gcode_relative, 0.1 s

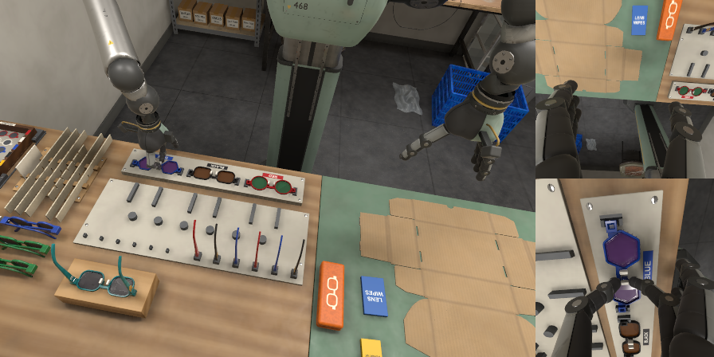R 388 -399 33, 0 0 -100, -100 1 0, 11, tips 0 -15 145, 23 78 145, 0 13 146, -23 78 145. L 486 290 327, 0 0 -100, 0 -100 0, 126, tips 0 76 145, 23 -74 147, 0 -74 147, -23 -74 147. Base. Camera 991 -34 815, -61 -4 -79, -16 98 8

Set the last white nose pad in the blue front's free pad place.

T1 G91 G1 X0.0 Y0.0 Z0.0 A0.0 B0.0 C0.0 S14.0
T1 M100 (thumb) 0.0 -2.2 -0.2
T1 M100 (middle) 0.0 1.6 0.6
